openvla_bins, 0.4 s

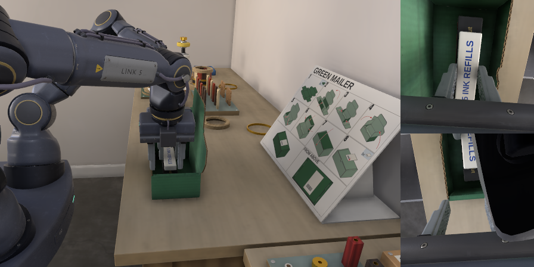R -76 66 732, -7 82 57, 99 -2 15, 50. L -80 54 846, -2 98 22, -99 2 -15, 29. Base. Camera 445, 4 -92 -39

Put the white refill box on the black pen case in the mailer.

128 128 128 128 128 128 117 128 132 129 128 128 128 100 128 128 128
